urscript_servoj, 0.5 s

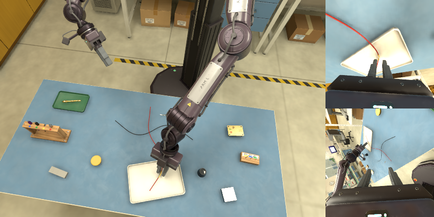R joints 88 17 -115 72 -21 33 -18, 553 99 249, -9 75 -66, -4 -66 -75, 50. L joints 53 46 -84 39 -32 -9 102, 604 538 40, 39 23 -89, -39 92 6, 15. Torso joints 880. Camera 719 678 895, -30 -38 -88, -81 59 2
servoj([1.5341, 0.2972, -2.0090, 1.2496, -0.3680, 0.5822, -0.3115]) # right
rq_move(139) # right
servoj([0.9331, 0.8035, -1.4639, 0.6763, -0.5581, -0.1644, 1.7767]) # left
rq_move(221) # left
set_torso([0.880])

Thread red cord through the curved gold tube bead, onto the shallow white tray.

servoj([1.5335, 0.2963, -2.0094, 1.2462, -0.3679, 0.5846, -0.3119]) # right
servoj([0.9948, 1.0509, -1.3840, 1.0859, -0.7253, -0.3139, 1.8600]) # left
